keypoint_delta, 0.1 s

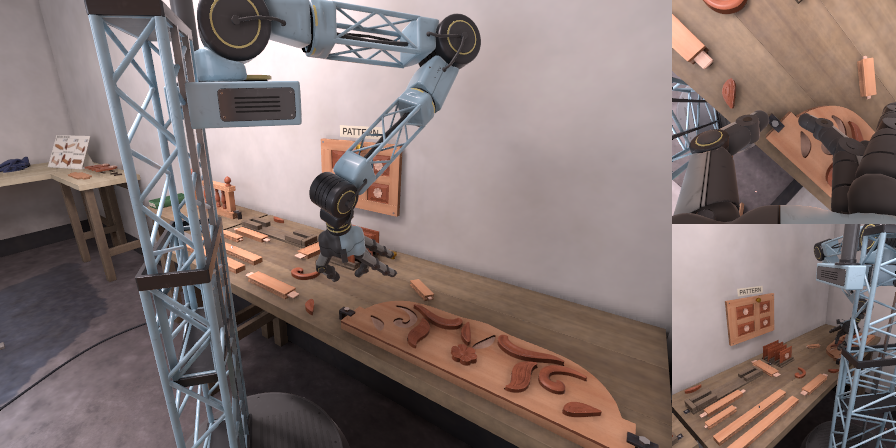R 21 464 860, 11 91 40, 99 -14 5, 40, tips 0 -33 175, 30 125 157, 0 30 178, -30 119 162. Camera 584, -1 35 94, 100 2 0

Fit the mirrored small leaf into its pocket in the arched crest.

R456516515470494500478500517t500500500i500500500m500501500r500506494
